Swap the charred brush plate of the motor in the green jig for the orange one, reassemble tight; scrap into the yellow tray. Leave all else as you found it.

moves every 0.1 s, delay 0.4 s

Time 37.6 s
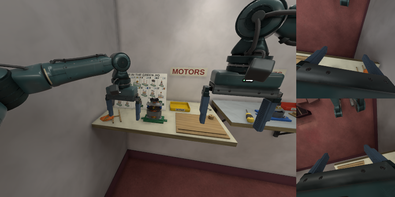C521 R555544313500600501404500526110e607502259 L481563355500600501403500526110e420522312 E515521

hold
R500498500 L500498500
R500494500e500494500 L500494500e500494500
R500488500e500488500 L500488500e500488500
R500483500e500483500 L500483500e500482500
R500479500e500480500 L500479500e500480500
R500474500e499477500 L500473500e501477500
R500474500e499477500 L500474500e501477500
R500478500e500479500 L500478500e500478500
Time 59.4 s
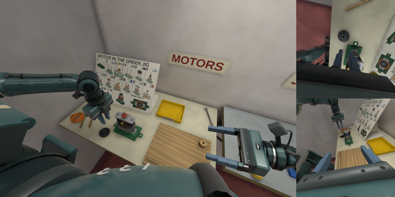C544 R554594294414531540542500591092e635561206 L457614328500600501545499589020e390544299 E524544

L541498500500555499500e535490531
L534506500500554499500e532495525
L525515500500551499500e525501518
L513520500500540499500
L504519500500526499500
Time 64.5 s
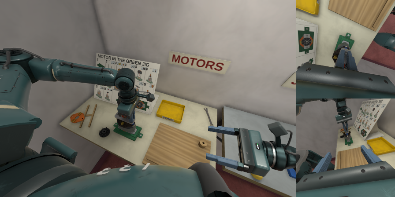C544 R554594294414531540542500591092e635561206 L488612328500600500474500404009e413544323 E524544

hold
L500499500500504500500
L500499500500524500500
L500500500500546500500e500497501
L500500500500556500500
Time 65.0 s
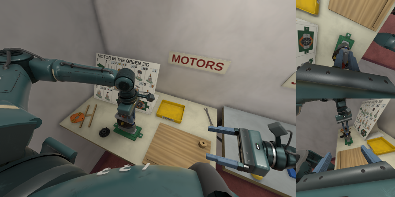C544 R554594294414531540542500591092e635561206 L488612328500600500473500404017e413544323 E524544

L500500500500558500500
L500500500499559499500e500498501
L499500500499559499500
L500500501500558500500e501497501
L500500500500559500500
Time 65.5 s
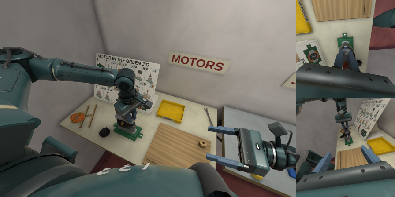C544 R554594294414531540542500591092e635561206 L488612328500600500426500433017e414543323 E524544

L500500500500559499500
Re500501500 L500501500500558499500e500497500
L500500500500558500500
L500500500500559500500
L500500500500558500500
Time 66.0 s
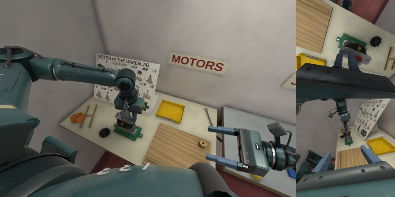C544 R554594294414531540542500591092e635562206 L488612328499600500406500535017e414543323 E524544

Re500500501 L500500500500559499500e501496500
L500500500499558499500
L500500500500558500500
L500500500500558500500
L500500500500559500500e500498500
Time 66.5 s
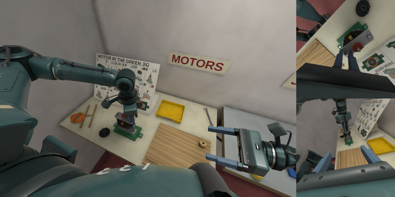C544 R554594294414531540542500591092e635562206 L488612328499600500488500599017e414542323 E524544

L500500500500558499500
L501499500500558499500e500496500
L500499500500558500500
L500501500500559500500
L500501500499559500500
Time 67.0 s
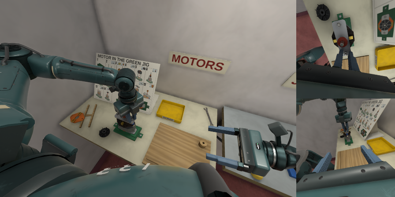C544 R555593294414531540542500591092e635561206 L488612328500600500582500557017e414540323 E524544

L500500500500554499483e499497499
L500500500500534499500
L500499500500512500500
hold
L500499500500496500500
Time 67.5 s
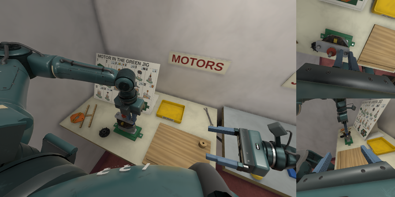C544 R554594294414531540542500591092e635561206 L488612328500600500588500453017e414540323 E524544

L500499500500476500500
L500499500500454501500
L500499500500443501500
L500499500500442501500e501499501
L500499500501441501500
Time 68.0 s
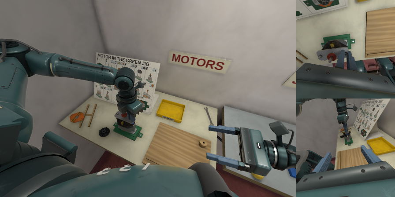C544 R555593294414531540542500591092e635561206 L488611328501600500571500430009e414538323 E524544

L500499500501442501500
L500499500500441501500
L500499500500442500500e499500499
L500499500500442500500
L500499500500442501500
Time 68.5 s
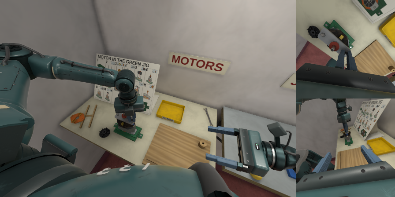C544 R554595294414531540542500591092e635562206 L488613328500600500598500520009e414541323 E524544

L499499500500441501500e499501500
L499499500500441501500
L500499500500441501500e501499501
L500499500500442501500
L500499500500442501500
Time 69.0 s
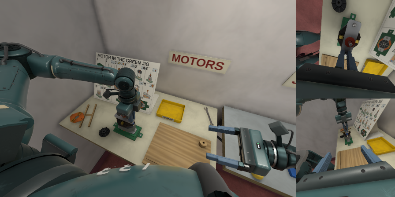C544 R555593294414531540542500591092e635561206 L488611328500600500527500596009e414541323 E524544

L500499500500441501500
L500499500500442500500e499500500
L500499500501442500500
L500499500501442501500
L500499500500441501500e499501500
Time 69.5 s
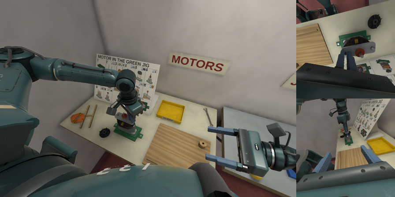C544 R554595294414531540542500591092e635562206 L488613328500600500427500568009e414543323 E524544

L500499500500442500500
L500499500500441501500
Re500501500 L500499500500441501500e500499500
L500499500500446501500
L500499500500466501500
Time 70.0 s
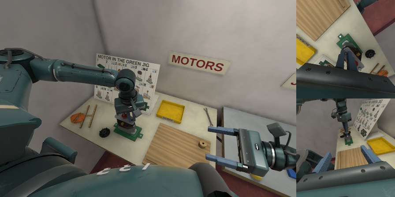C544 R554594294414531540542500591092e635561206 L488613328500600499406500467009e414544323 E524544

hold
L500499500500498500500
hold
L500499500500500500510
L500499500500500500508
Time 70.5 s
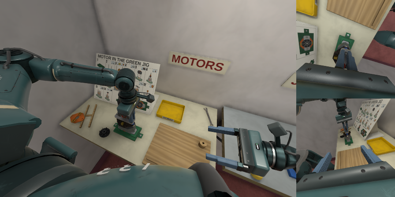C544 R555594294414531540542500591092e635561206 L488612328500600499472499404009e413544323 E524544

hold
hold
L500500500500505500500
L500500500500525500500
L500500500500546500500
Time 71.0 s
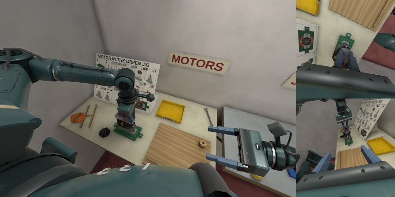C544 R555594294414531540542500591092e635561206 L488612328500600500474500404017e413544323 E524544

L500500500500555500500e500497501
L500500500500558499500
L500500500500559499500
Re500501500 L500501500500558500500e501497501
L500500500500559500500
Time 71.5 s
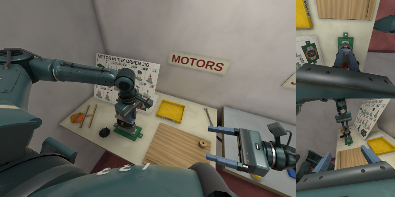C544 R554594294414531540542500591092e635561206 L488612328500600500434500425017e413544323 E524544

L500499500499558500500
L499500500499558500500
L500501500500558500500e500497500
L500500500500558499500
L501499500500559499500
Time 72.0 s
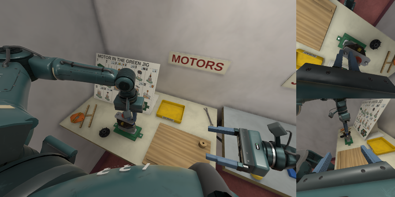C544 R554594294414531540542500591092e635561206 L488612328500600500403500525017e414542323 E524544

L500500500500559500500e502496501
L500500500500559500500
L500500500500558500500
L500501500500558500500
L500500500500558499500e499497499
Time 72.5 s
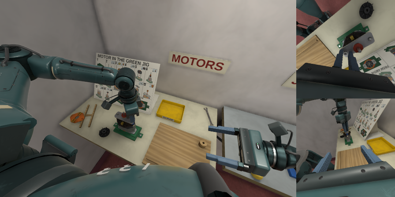C544 R555594294414531540542500591092e635561206 L488612328500600500477500597017e414542323 E524544

L500500500499558499500
L500499500500558500500
L500500500500558500500
L500500500500559499500e499497499
L500500500500559499500
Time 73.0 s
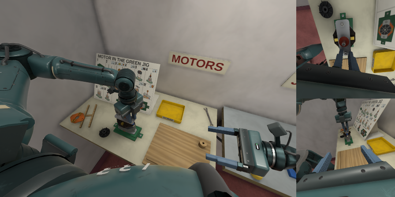C544 R554594294414531540542500591092e635561206 L488612328500600501576500565017e414541323 E524544

L500499500500559500500
L500500500500554500483e502497501
L500501500500534500500
L500501500500512500500
hold
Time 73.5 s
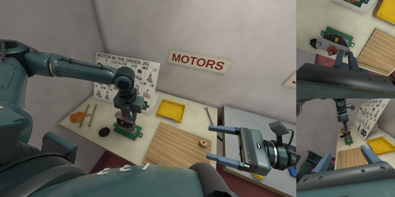C544 R555593294414531540542500591092e635561206 L488611328501600500596499473017e414539323 E524544

L499501500500496500500
L499501500500475500500
L500501500500453500500
L500501500500443500500
L500501500500441500500e500500500
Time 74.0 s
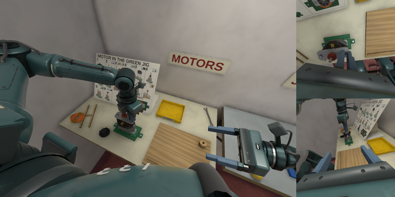C544 R554594294414531540542500591092e635561206 L488612328500600501570500429009e414539324 E524544

L500501500500441501500
L500501500500441501500
L500500500500441500500
L500500500500441500500e501500500
L500501500500441501500
